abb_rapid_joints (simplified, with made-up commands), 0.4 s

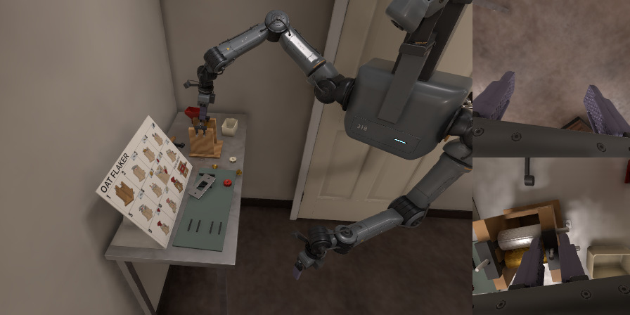R joints 2 127 -32 92 -52 28 -34, 335 -709 1017, 10 -13 -99, -79 -61 0, 24. L joints 14 -9 -24 76 -24 -90 122, 461 -9 655, 2 -4 -100, -95 30 -3, 94. Torso joints 352. Base. Camera 1025 130 1623, -58 -52 -63, -67 74 0
T_ROB_R: MoveAbsJ [2.0,127.0,-32.3,92.0,-52.2,27.9,-33.7], v10, fine, tool0;
T_ROB_R: g_MoveTo 23.6;
T_ROB_L: MoveAbsJ [14.3,-8.6,-24.5,75.8,-23.6,-90.3,121.8], v10, fine, tool0;
T_ROB_L: g_MoveTo 94.0;
Set_torso [352.4];
Set_base [0.0,0.0,0.0];

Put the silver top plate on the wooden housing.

T_ROB_R: MoveAbsJ [2.2,127.6,-32.1,92.1,-52.6,28.5,-33.7], v20, fine, tool0;
T_ROB_R: g_MoveTo 29.7;
